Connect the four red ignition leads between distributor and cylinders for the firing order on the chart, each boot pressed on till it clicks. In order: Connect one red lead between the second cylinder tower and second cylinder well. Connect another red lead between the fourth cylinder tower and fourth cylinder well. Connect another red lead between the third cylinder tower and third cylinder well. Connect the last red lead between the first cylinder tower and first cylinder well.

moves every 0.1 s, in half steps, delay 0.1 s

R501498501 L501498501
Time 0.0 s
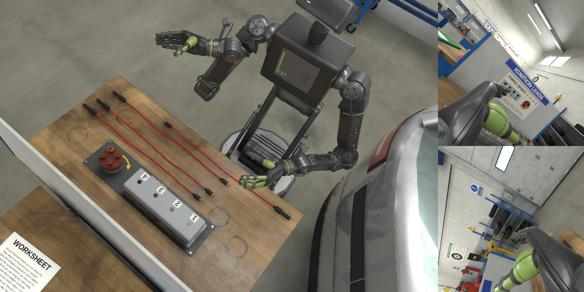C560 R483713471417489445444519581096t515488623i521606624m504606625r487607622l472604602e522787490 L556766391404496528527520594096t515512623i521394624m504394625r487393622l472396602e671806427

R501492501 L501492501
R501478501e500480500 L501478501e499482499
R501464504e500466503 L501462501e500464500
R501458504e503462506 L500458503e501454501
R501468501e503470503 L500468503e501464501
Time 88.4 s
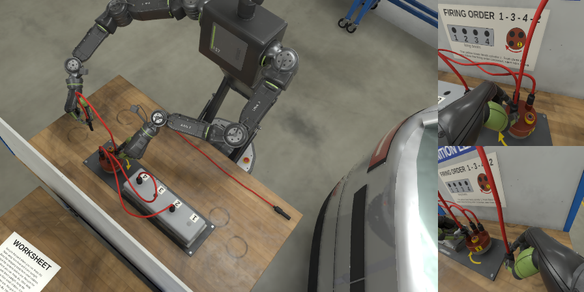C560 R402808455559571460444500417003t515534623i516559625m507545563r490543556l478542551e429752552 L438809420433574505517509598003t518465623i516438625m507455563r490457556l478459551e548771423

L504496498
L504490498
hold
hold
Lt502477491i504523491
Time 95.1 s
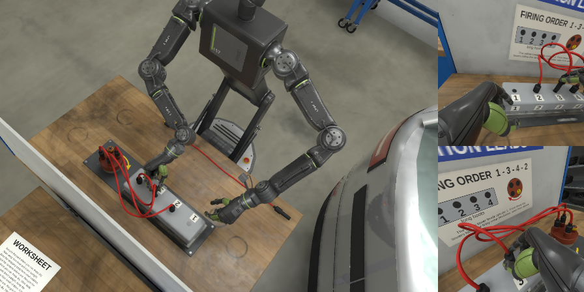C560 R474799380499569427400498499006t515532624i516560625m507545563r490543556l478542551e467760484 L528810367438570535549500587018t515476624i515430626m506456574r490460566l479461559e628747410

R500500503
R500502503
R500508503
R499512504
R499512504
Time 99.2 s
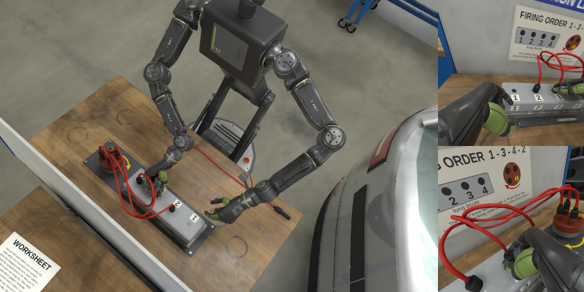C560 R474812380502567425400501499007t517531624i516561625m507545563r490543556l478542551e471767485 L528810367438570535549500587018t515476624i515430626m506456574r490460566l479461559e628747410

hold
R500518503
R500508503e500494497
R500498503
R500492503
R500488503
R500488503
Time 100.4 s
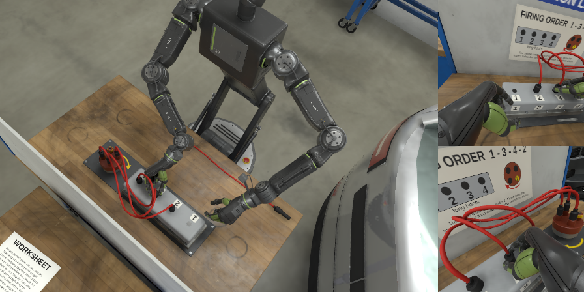C560 R474811380502568427400502499008t514531624i516561625m507545563r490543556l478542551e470765485 L528810367438570535549500587018t515476624i515430626m506456574r490460566l479461559e628746410

Rt500499500i499501500
Rt500496500i496503500
Rt502495499i499505499
Rt502491500i499510499m500498503r500499502l500498504
R500500506t501494500i499508499m500499503r500498506l500499503
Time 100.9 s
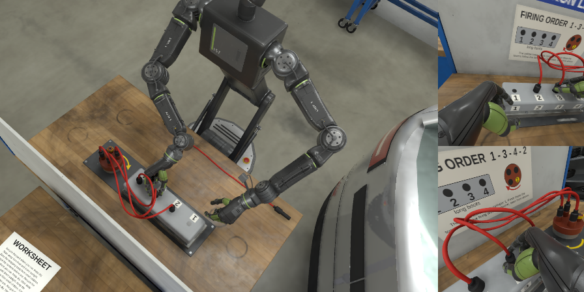C560 R474810380502568426400502499014t514526624i516565626m507545563r490543556l478542551e470765485 L528810367438570535549500587018t515476624i515430626m506456574r490460566l479461559e628746410

Rt500497500i499505500m500498508r500499504l501498506
Rm500499507r500499503l500500503 L499498504499500499500t500504500i500496500
R500494508t500501500m499500506r500500502l500500503 L499496504496500496500
R502488518m499501504l500500502 L499494504492502491500i500497500
R506474535i500499500m500501502r500500502 L500494506488504484500
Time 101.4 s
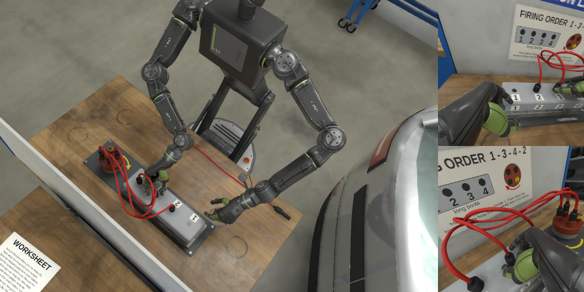C560 R475810381502568426400502499021t515522624i515572625m506543572r490541562l478540557e468765486 L528810367439572533549501587023t515479624i515427626m506456574r490460566l479461559e628745410

R511464550503498503500r500500502 L505494507483506480500
R518456564512492508500r500500502l501500501e460484518 L506494508482506478500
R524454569521488513500r500500502e461474514 L508496509482504478500
R528458568525484517500l500499501e468468506 L510496509482504478500
R526466564528482520500r500499501l500499501e477468501 L515498508483504477500
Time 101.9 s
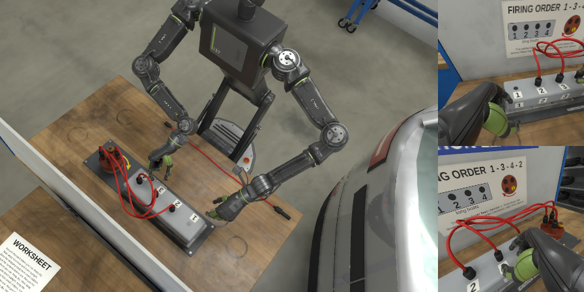C560 R479800396502575434400496492020t515522624i515571625m507543574r490541565l479540559e458761491 L530810368455586524553504584023t515480624i515427626m506456574r490460566l479461559e628739408

R518474558528482520500e480470501 L517498508480506477500
R505484555529484518500 L517496508480506477500
R492496554529484518500 L520498510482506478500
R479500554529482518500 L522498511482506478500
R471506554529482518500 L525500511482504478500
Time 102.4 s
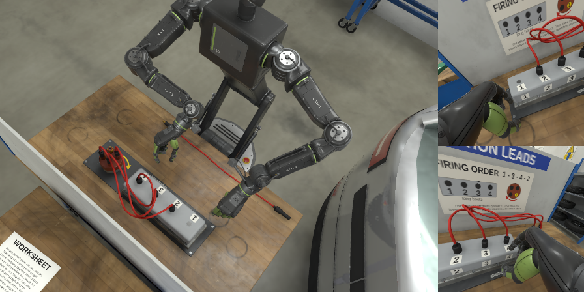C560 R481797411496590456405483474020t515522624i515571625m507543574r490540566l479539560e451754493 L536810369475596510559507580023t515480624i515427626m506456574r490460566l479461559e630738409

R466510553528484520500e473476519 L525498511483504477500
R465512552527484518500e471474520 L525500511483506477500
R463512550528482517500e472476523 L523500510482506478500
R463514553529482518500e474480523 L525500511482504478500
R465512552528484520500e480482520 L525500511482504478500
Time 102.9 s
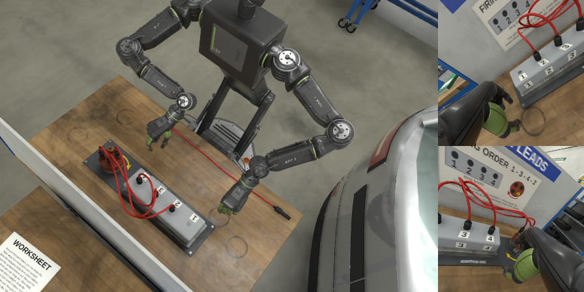C560 R471800426486597479414478454020t515522624i515571625m507543574r490540566l479539560e443748500 L544811370495600494564508576023t515480624i515427626m506456574r490460566l479461559e632737411

R465512552527484518500e479480521 L526502510482506478500
R463512553528484517500 L526504510483506477500
R463514553529484518500 L525510511483506477500
R465512552528482520500 L522514511482506478500
R465514552527482518500 L522520511482504478500
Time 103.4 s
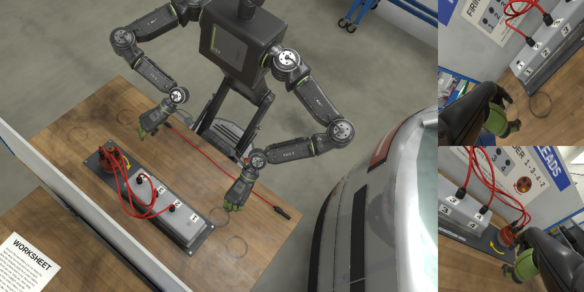C560 R461804440471596502426479436020t515522624i515571625m507543574r490540566l479539560e438743506 L551813371514596477569507572023t515480624i515427626m506456574r490460566l479461559e632738411

R465514554528484517500e486480519 L520524510482504478500
R465514554529484518500e487480518 L516524509483506477500
R465516552528484520500e488484516 L515520508482506478500
R465526552527484518500e491494516 L513518509482504478500
R468536551527484518500e494502513 L510512509482504478500
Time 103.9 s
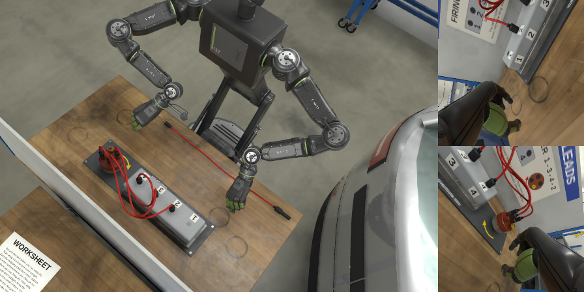C560 R451808455454586520440487421020t515522624i515571625m507543574r490540566l479539560e434739511 L557819372531586460574504567023t515480624i515427626m506456574r490460566l479461559e628742409

R473546545528482517500e500508503 L507506507482506476500
R479548535528484517500e505510491 L505502507482506478500
R484532524522488514500 L503500505486504482500
R492514515515490510500 L502498504489502488500
R498502509507494507500
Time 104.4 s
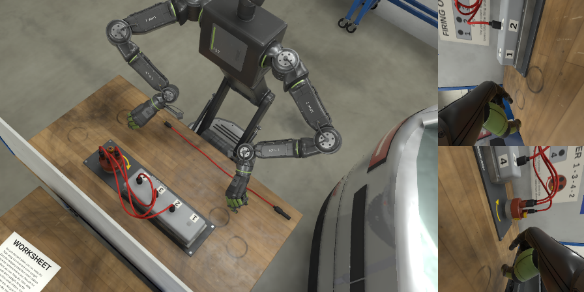C560 R444818464439572532453499412020t515522624i515571625m507543574r490540566l479539560e435741510 L559820373543573447577500563023t515480624i515427626m506456574r490460566l479461559e623745407

R499498504 L500498503497500497500
R500498503
hold
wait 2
L499496504
R500500503
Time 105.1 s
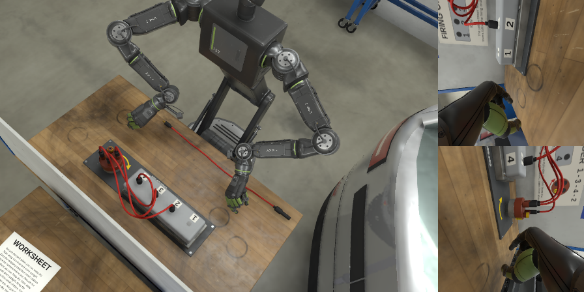C560 R444818465437570532454500411020t515522624i515571625m507543574r490540566l479539560e435741510 L559820373545571445577500563023t515480624i515427626m506456574r490460566l479461559e623746407

hold
hold
hold
B497502500
B489509500
B477519500
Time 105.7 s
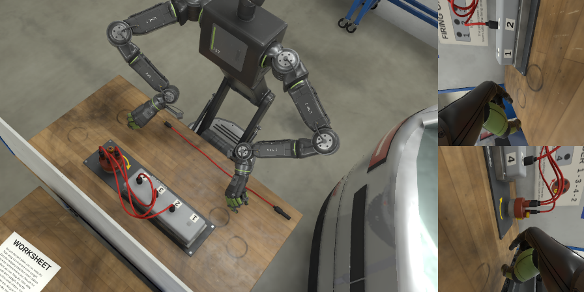C560 R444819465437571532454500411020t515522624i515571625m507543574r490540566l479539560e437741511 L560820373545571445577500563023t515480624i515427626m506456574r490460566l479461559e625746408

B466529500
L513498504 B459535500
B456537500
B456536500
B461533500
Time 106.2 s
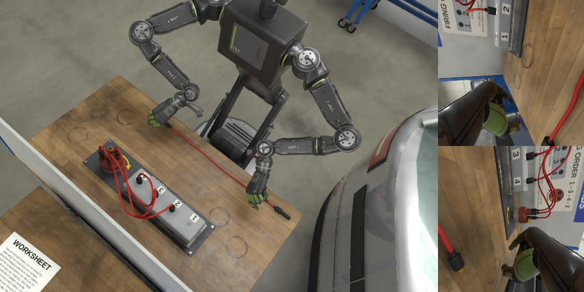C560 R471818470437570532454499411020t515522624i515571625m507543574r490540566l479539560e464741516 L586820379545571445577501563023t515480624i515427626m506456574r490460566l479461559e652746413

B470526500
B481516500
hold
hold
hold
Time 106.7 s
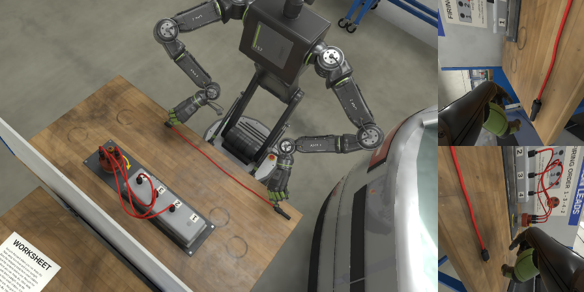C560 R486818473436570532454499411020t515522624i515571625m507543574r490540566l479539560e475741518 L601819381544571445577501563023t515480624i515427626m506456574r490460566l479461559e663746414

hold
R508496500500500500500
hold
hold
hold
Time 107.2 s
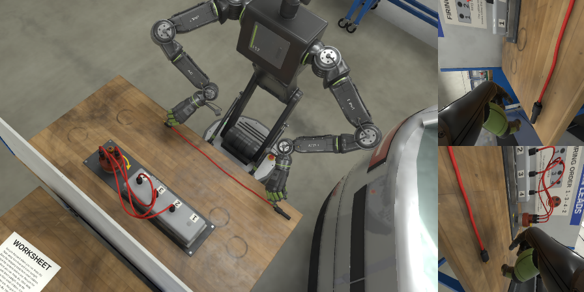C560 R485818472437571532454500411020t515522624i515571625m507543574r490540566l479539560e476742518 L600820381545571445577500563023t515480624i515427626m506456574r490460566l479461559e663746415

hold
R496508504500504500500 L500506500500496500500
R497516506500510500500 L505516497500490500500
R496532507500518500500 L510532495500482500500
R494546510500524500500 L511544491500476500500
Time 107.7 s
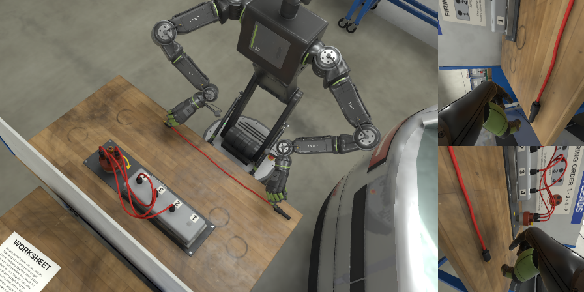C560 R484821473439571535450500413020t515522624i515571625m507543574r490540566l479539560e477745517 L600823380547571448574500567023t515480624i515427626m506456574r490460566l479461559e661748414

R491550510500524500500 L508548491500478500500
R492546509500520500500 L505544494500482500500
R496542507499512501500e516526488 L504538498
R499536504e514520491 L503532500
R500524503500500500500 L501522501
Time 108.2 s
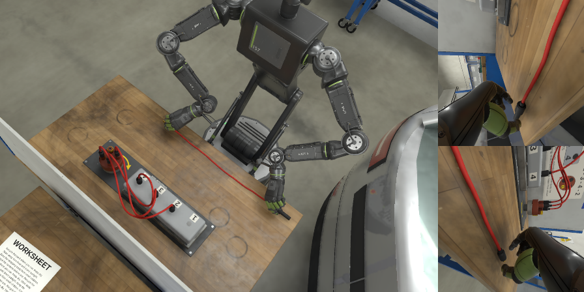C560 R483834475445570545436499423020t515522624i515571625m507543574r490540566l479539560e481754514 L603835378555571456563500578023t515480624i515427626m506456574r490460566l479461559e654755414

R500514503 L500514503
R500506503
hold
hold
Rt500504500i500495500 Lt500494500i500506500
hold
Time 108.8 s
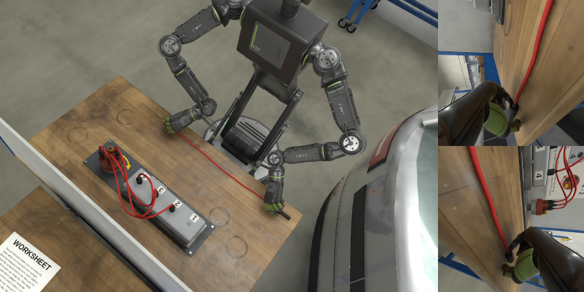C560 R483837475445570545436500423020t515522624i515571625m507543574r490540566l479539560e482756514 L603838378555571456563500577023t515480624i515427626m506456574r490460566l479461559e653756414

Rt500504500i500495500 L500498503i500506500
Rt500504500i500495500 Lt500496500i500506500
Ri500495500 L500498503499498499500t500496500i500506500
Rt500503500i500494500 Lt500496500i500506500
Rt500504500i501494500 L500496503500500500500t500496500i500507500
